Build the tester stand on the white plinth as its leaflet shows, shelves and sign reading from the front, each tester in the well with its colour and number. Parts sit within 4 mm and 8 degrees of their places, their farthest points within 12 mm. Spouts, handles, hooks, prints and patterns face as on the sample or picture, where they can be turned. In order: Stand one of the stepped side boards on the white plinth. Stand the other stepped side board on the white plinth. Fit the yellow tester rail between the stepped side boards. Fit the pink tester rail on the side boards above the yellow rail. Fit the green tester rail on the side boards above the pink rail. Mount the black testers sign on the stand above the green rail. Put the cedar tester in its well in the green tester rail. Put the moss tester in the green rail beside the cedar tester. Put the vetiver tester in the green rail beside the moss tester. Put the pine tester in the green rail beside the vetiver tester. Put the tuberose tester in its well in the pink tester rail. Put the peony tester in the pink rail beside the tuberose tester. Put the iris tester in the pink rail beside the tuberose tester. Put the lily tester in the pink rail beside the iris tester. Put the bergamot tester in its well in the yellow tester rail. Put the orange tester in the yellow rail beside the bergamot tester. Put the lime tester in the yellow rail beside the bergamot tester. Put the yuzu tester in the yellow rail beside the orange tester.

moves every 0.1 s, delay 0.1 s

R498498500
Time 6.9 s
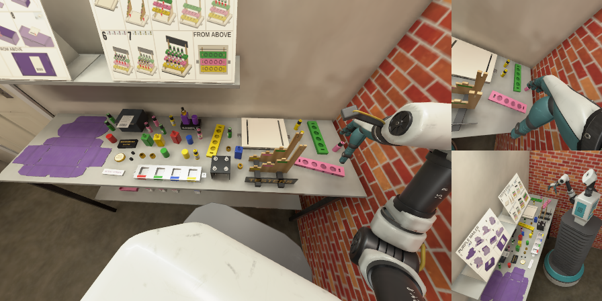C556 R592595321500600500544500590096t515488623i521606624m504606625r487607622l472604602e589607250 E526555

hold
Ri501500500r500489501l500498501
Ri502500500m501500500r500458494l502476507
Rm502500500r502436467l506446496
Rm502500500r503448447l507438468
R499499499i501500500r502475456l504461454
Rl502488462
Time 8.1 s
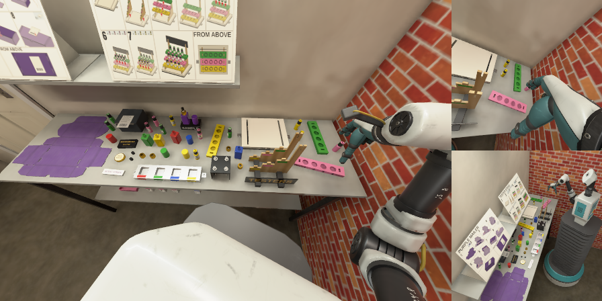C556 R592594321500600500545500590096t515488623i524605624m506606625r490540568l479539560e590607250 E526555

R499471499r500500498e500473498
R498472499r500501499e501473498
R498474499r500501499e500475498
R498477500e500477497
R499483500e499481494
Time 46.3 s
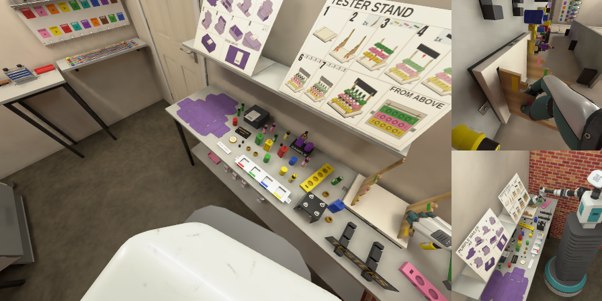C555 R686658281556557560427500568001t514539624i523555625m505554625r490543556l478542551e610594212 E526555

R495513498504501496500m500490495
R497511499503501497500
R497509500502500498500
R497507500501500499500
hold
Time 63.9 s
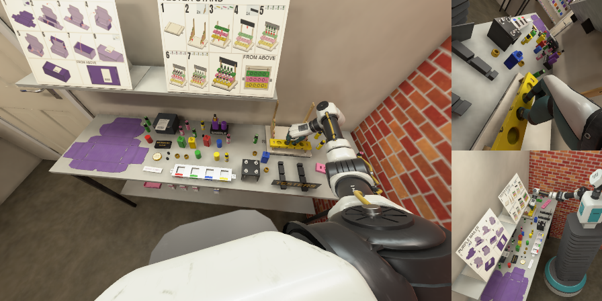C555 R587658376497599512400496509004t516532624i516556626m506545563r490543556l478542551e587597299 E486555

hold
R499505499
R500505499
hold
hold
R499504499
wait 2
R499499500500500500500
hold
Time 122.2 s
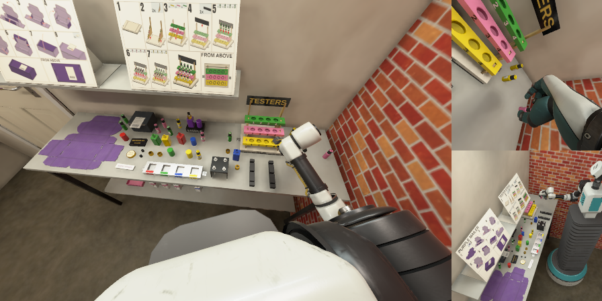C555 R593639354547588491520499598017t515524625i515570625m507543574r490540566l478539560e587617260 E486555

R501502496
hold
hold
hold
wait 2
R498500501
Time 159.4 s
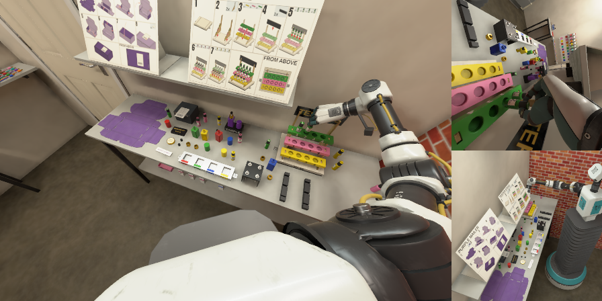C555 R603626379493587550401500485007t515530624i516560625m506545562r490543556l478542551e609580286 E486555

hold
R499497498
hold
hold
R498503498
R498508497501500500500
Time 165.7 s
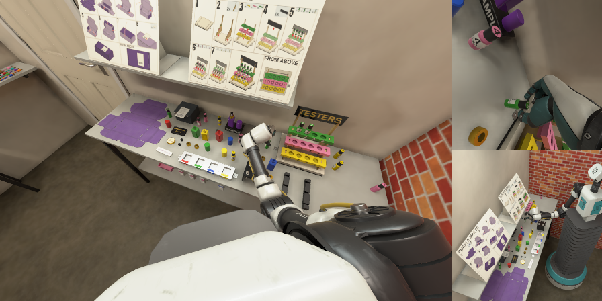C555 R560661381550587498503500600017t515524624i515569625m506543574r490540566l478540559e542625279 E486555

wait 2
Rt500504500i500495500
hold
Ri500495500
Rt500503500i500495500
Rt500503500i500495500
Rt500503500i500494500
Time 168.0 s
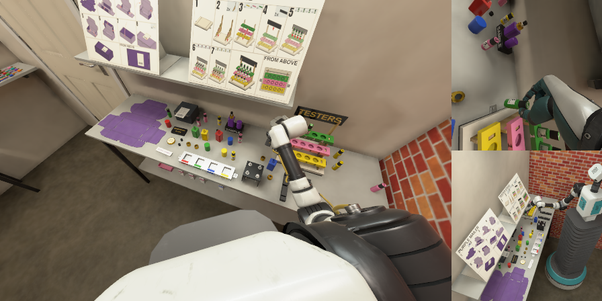C555 R569639378537590524448499585006t515530624i516559626m507544565r490541557l478541552e582616272 E486555

R521475497491468501500
R525476496490468500500m500501499r499501499
R531477494490468500500
R537479492491468500500
R544480490493468501500r500502499
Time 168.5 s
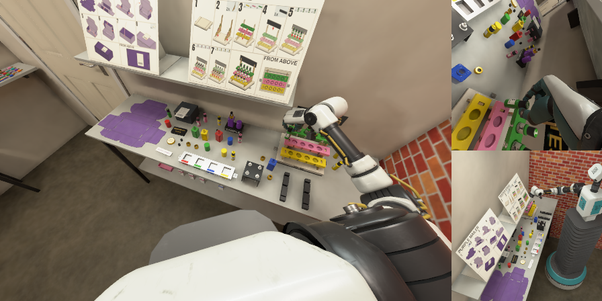C555 R581629375523594526411509544007t515530624i516559626m507545563r490542556l478542551e609587277 E486555

R548481490496467503500
R550482490500468505500
R550485492504469506500
R545489498509472507500
R537495504513475507500
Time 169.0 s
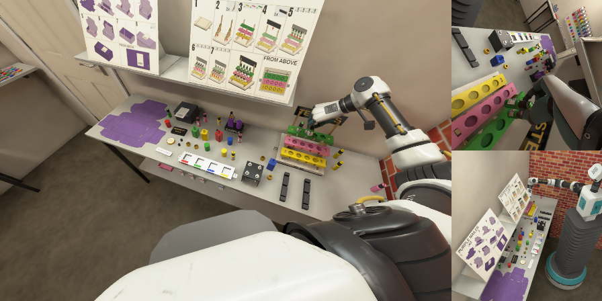C555 R604621372501594533400504491007t515530624i516559626m507545563r490543555l478542551e611576285 E486555

R524504508514482506500
R513511509511488505500
R504513505506494502500
R498511501
R498506498
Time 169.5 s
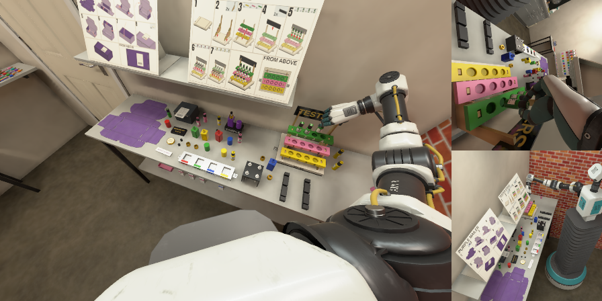C555 R612624375484587547405499468007t515530624i516559626m507545563r490543555l478542551e604578294 E486555

Rt502509498i500492498
hold
hold
hold
hold
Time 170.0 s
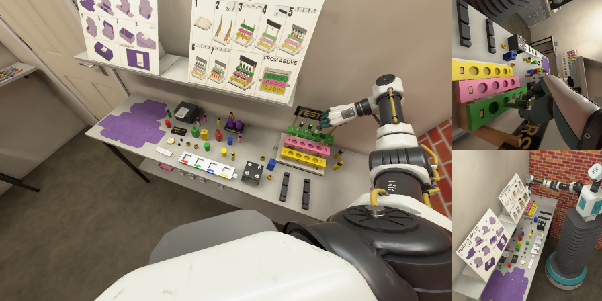C555 R612626376484587547405500468006t516531624i515560626m507545563r490543555l478542551e604579295 E486555

hold
R498498497
R497498497
hold
hold
hold
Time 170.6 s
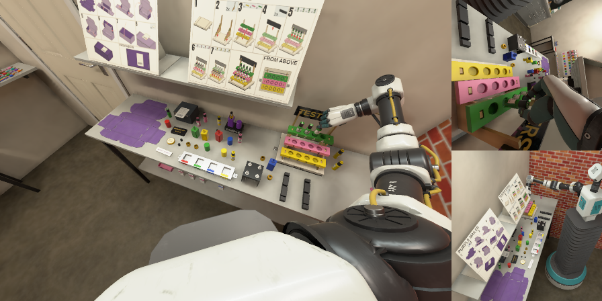C555 R612626375484587547405500468006t516531624i515560626m507545563r490543555l478542551e604579294 E486555

R498498497501497500500
R497500497502495500500
R496503497502495499500
R497506497501497499500
R498507497t500508498i502490497
R498507498
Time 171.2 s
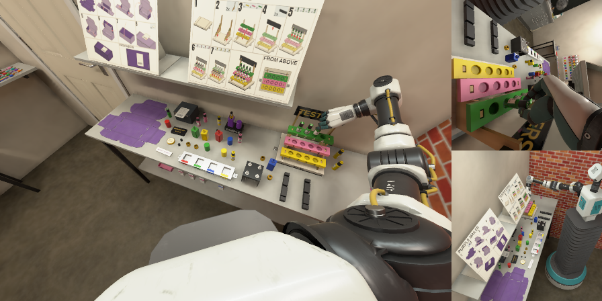C555 R611628375482586548407501463006t516531624i515560626m507545563r490543555l478542551e603579295 E486555

hold
R498500498
hold
hold
hold
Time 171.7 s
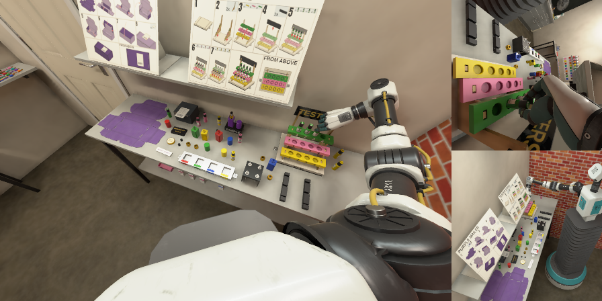C555 R611630375482586548407501463006t515531624i516560626m507545563r490543555l478542551e602580296 E486555

Rt500504499i500495499
Rt501500500i500499500
Rt500498500i500502500
Rt500496500i500504500
Rt500492500i500511499m500500502r500499502l500499501
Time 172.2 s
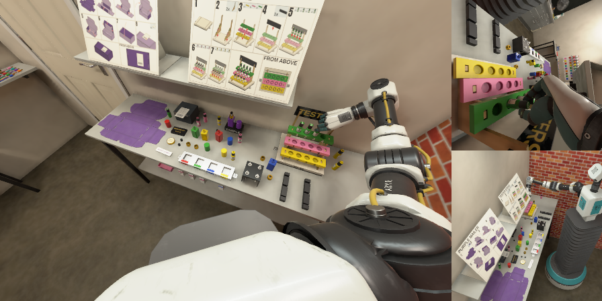C555 R611630375482586548407501463009t515529624i516561626m507545563r490543555l478542551e602580296 E486555

Ri499509499m500497504r500496503l500500503
Rt500497500i499505499m500499507r500499505l500499503
Rt500501500m500500506r500499504l501498506
R499493498m500500506r500500507
R499484498m499500505r500499505l500500503
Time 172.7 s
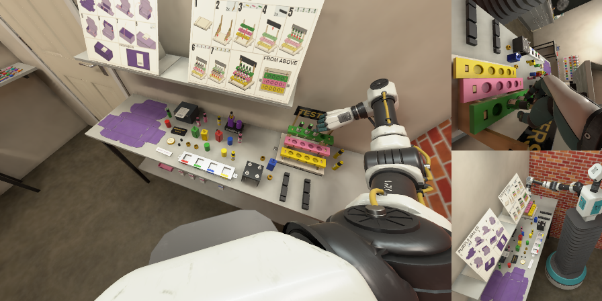C555 R611630375482586548407501463018t515524624i515570625m507543571r490541562l478539557e602580295 E486555

R496476499498504498500m499500502r500500504l500500502
R489474499493513495500m500501502r500500502
R482479498490521492500
R478488497489526491500l501500501
R476496496490530490500
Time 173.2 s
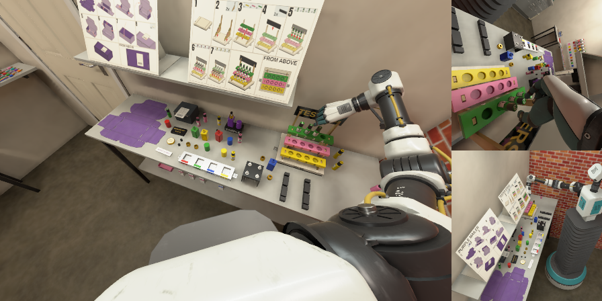C555 R607621375502592539401508486018t515524624i515570625m507544574r490540566l478539559e610577286 E486555

R476503495493532491500
R477508494496533491500
R478512493498533492500
R480514492501532494500
R482516491504531496500
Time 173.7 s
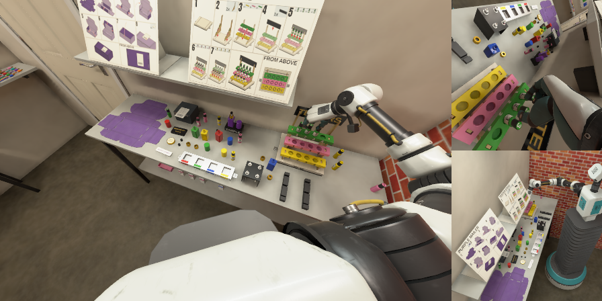C555 R599625372531592524408522534018t515524624i515570625m507544574r490540566l479539559e616573277 E486555

R485517489507531497500
R487516487509530498500
R489516485511529499500
R491514483513527501500
R493514481514527502500
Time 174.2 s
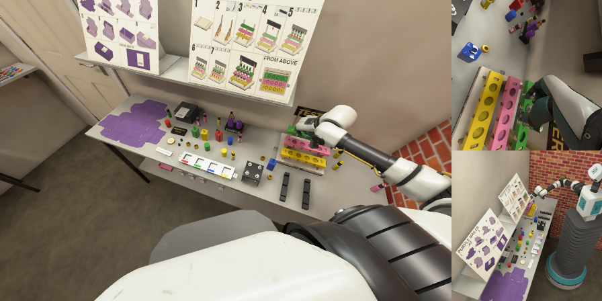C555 R593634364545588517441515580018t515524624i515570625m507544574r490540566l479539560e618576266 E486555

R495512478515526502500
R497511477516525503500
R498508478515520503500
R499506481513516503500
R500503487509511502500
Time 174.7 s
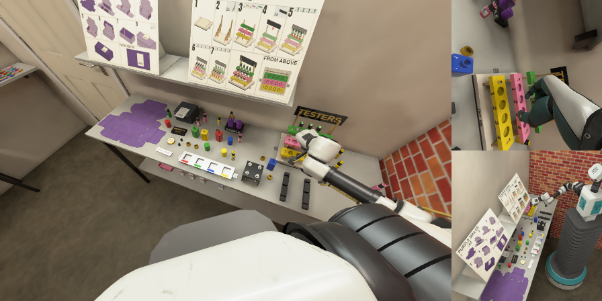C555 R591640354547586521475490596018t515524624i515570625m507544574r490540566l479539560e613589251 E486555

R500502492506507501500
R499500497503504500500
hold
hold
hold
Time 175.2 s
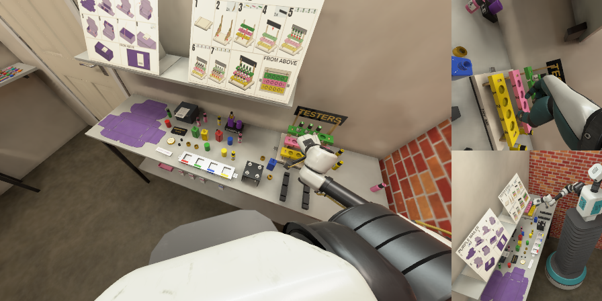C555 R592640352547585522482485597018t515524624i515570625m507544574r490540566l479539560e611593247 E486555

hold
hold
R499500503
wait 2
R498500501
hold
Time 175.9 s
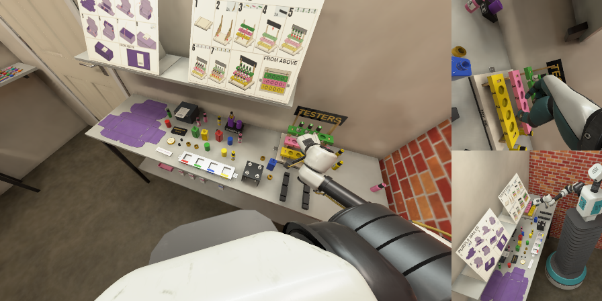C555 R592641352547585522482485597018t515524624i515570625m507544574r490540566l479539560e610594247 E486555

hold
B501501502
B507508512
B516520529
B525531546
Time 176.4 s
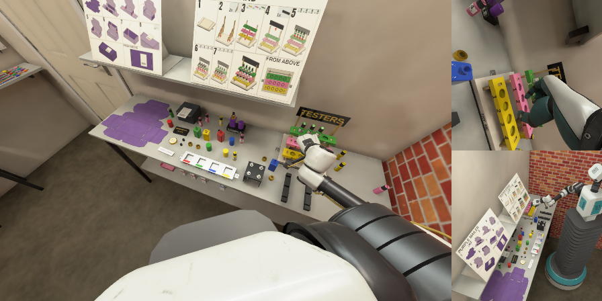C555 R590641353547585523482484597018t515524624i515570625m507544574r490540566l479539560e606595249 E486555

B531538556
B532540557
B528535550
B519524535
R506499495 B509511517
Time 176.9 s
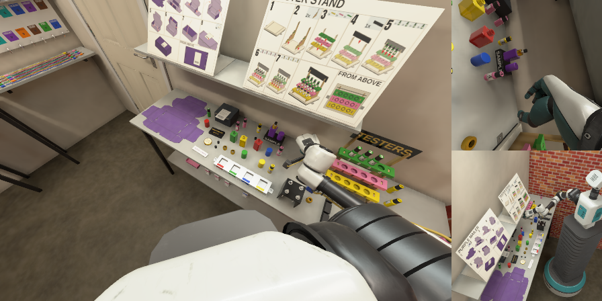C555 R593641351548585522482485597018t515524624i515570625m507544574r490540566l479539560e613595244 E486555

B506506512
B515511523
B527521539
B537528550
B540531554
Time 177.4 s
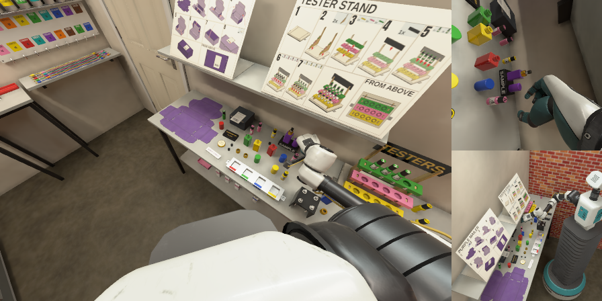C554 R590641354547585523482484597018t515524624i515570625m507544574r490540566l479539560e608595247 E486555

B537529551
B529523540
B517514524
B506505510
B509504513
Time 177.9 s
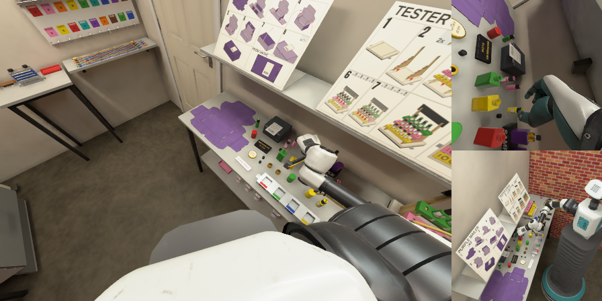C555 R593641351548585522482485597018t515524624i515570625m507544574r490540566l479539560e614594244 E486555

B520508526
B531514540
B539517548
B542519551
B539517547
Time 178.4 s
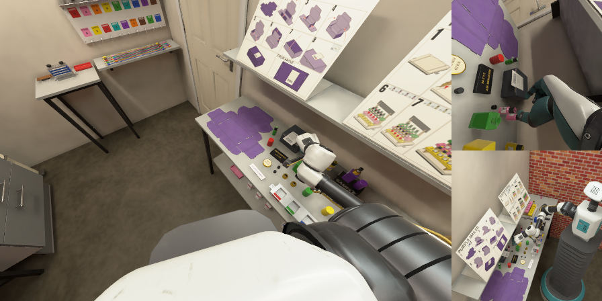C555 R591641353547585522482485597018t515524624i515570625m507544574r490540566l479539560e608597247 E486555

B531514539
B520509527
B508504512
hold
hold
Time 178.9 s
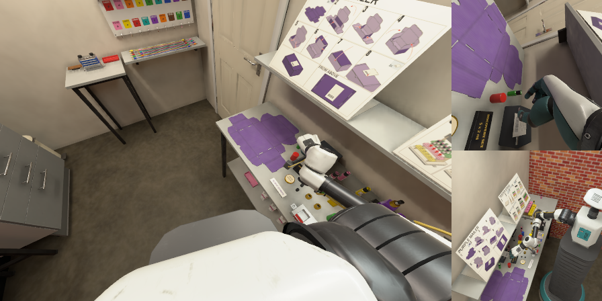C555 R592641351548585522482485597018t515524624i515570625m507544574r490540566l479539560e612593246 E486555

hold
hold
hold
hold
hold
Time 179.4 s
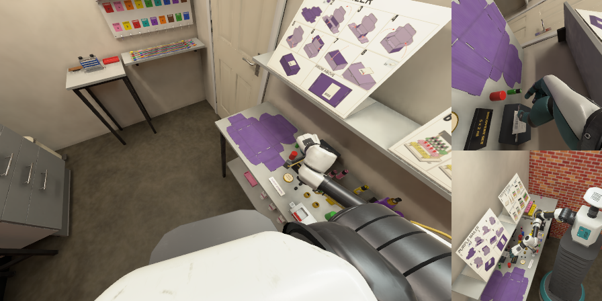C555 R592641352547585522482485597018t515524624i515570625m507544574r490540566l479539560e610595247 E486555

hold
hold
R502501509
R506504520
R511507534501500500500
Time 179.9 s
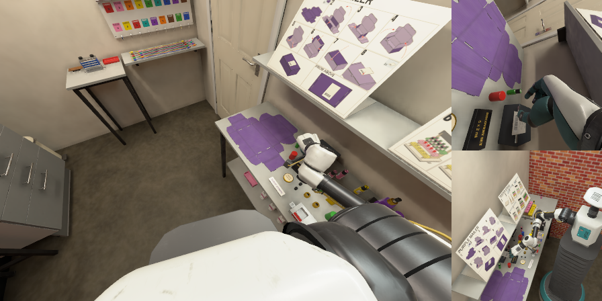C555 R592641355547585522482485597018t515524624i515570625m507544574r490540566l479539560e609596248 E486555

R515510543
R517512548
R517514548
R514514541499500500500
R510514531
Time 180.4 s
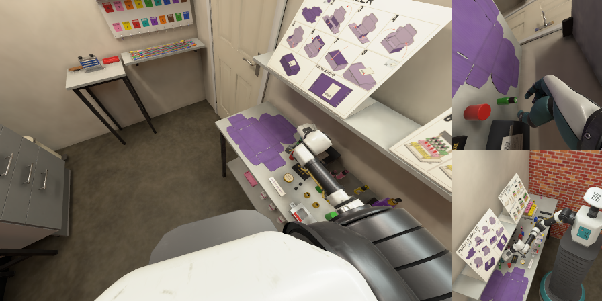C555 R601648377547585522482485597018t515524624i515570625m507544574r490540566l479539560e592612264 E486555

R506513517
R502511505
R500506499
hold
hold
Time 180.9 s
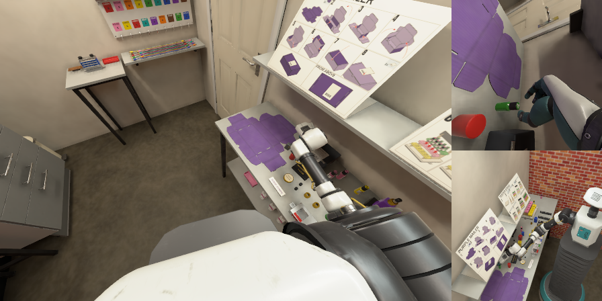C555 R603653382547585522482485597018t515524624i515570625m507544574r490540566l479539560e588614268 E486555

hold
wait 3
R500497499
hold
hold
R499498499
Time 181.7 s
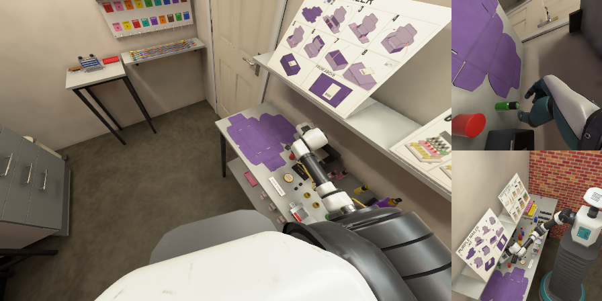C555 R603653381547585522482485597018t515524624i515570625m507544574r490540566l479539560e588614268 E486555

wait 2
R499504499
R499509499
R499513499
R499513500
R498511499
